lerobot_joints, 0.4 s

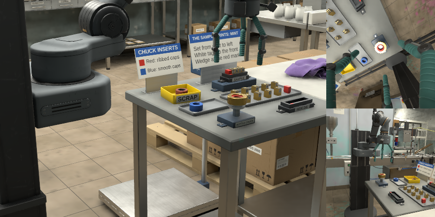R joints -22 28 36 77 -23 79 140, 626 13 195, 0 0 -100, 20 -98 0, 128. Torso joints 820. Base. Camera -375 -1072 537, 53 79 -32, 83 -56 0
{"j1.pos": -22.3, "j2.pos": 28.5, "j3.pos": 35.8, "j4.pos": 77.5, "j5.pos": -22.7, "j6.pos": 79.2, "j7.pos": 139.8, "grip.pos": 100, "t1.pos": 820.3, "forward.pos": 0.0, "left.pos": 0.0, "turn_left.pos": 0.0}

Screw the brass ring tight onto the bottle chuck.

{"done": true}
